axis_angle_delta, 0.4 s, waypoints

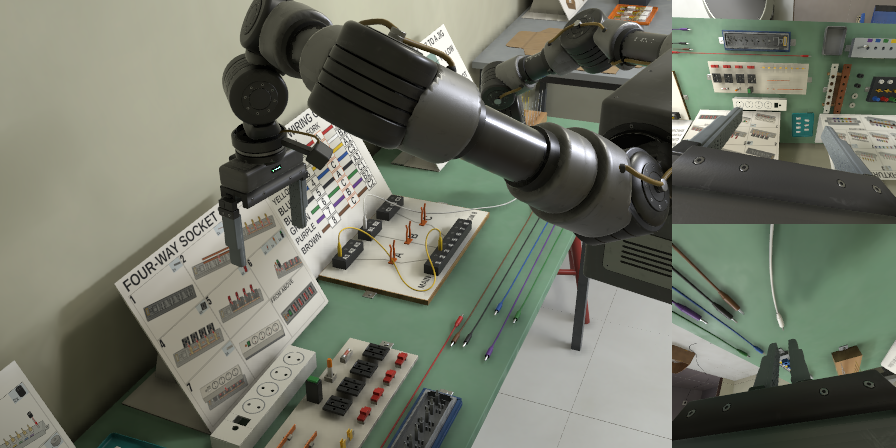R 589 -559 77, -2 -49 -87, 100 -5 0, 14. L 449 470 429, 0 0 -100, 0 100 0, 110. Base. Camera -252 1170 998, 56 -67 -49, -78 -62 -5

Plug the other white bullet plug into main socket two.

right position: -0.3 -1.0 -6.3; rotation: -0.99 0.05 0.09 10.5
left position: 0.0 0.0 0.0
base: 0.0 0.0 0.0
